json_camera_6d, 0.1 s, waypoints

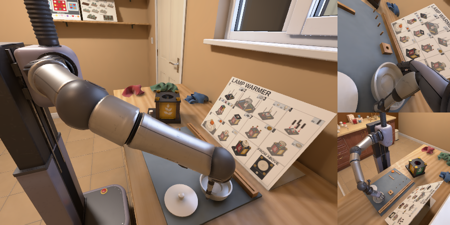R 147 227 493, -3 89 46, 57 -37 74, 81, tips 13 -16 100, 17 91 102, 3 87 105, -11 85 102. Base. Camera 458, 2 -88 -47
{"arm": {"position": [0.147, 0.227, 0.493], "rotation": [-0.825, -0.281, 0.491, 0.565, -0.370, 0.738], "gripper": 0.081, "thumb": [0.013, -0.016, 0.100], "index": [0.017, 0.091, 0.102], "middle": [0.003, 0.087, 0.105], "ring": [-0.011, 0.085, 0.102]}, "base": [0.000, 0.000, 0.000]}

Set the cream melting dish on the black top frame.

{"arm": {"position": [0.148, 0.216, 0.488], "rotation": [-0.829, -0.278, 0.486, 0.559, -0.372, 0.741], "gripper": 0.078, "thumb": [0.010, -0.009, 0.102], "index": [0.017, 0.082, 0.106], "middle": [0.003, 0.081, 0.105], "ring": [-0.010, 0.080, 0.103]}, "base": [0.000, 0.000, 0.000]}
